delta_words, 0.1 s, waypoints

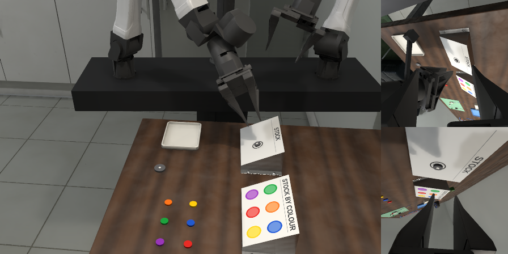R 138 450 732, 32 56 -76, 90 -43 7, 27. L 224 348 876, -40 85 -33, 90 30 -31, 75. Camera 539, 0 54 84, 100 1 0

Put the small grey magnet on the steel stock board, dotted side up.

R left 3 up 23 away 21 tipaway 1 close 1 L right 0
